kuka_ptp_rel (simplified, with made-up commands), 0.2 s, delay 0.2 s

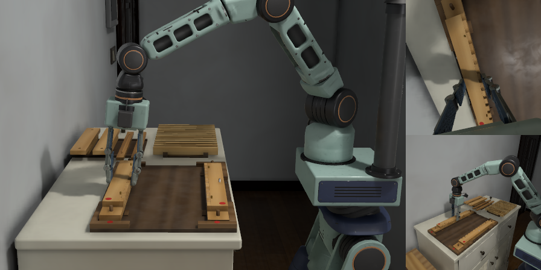R joints -37 35 -23 86 14 57 101, 570 201 44, 11 1 -99, -99 0 -11, 45. Torso joints 409. Base. Camera 397 1505 480, -1 -97 -25, -100 1 1

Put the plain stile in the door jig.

PTP_REL {A1 0.06, A2 0.28, A3 0.09, A4 0.06, A5 0.09, A6 -0.33, A7 -0.04}
GRIP(32.3)
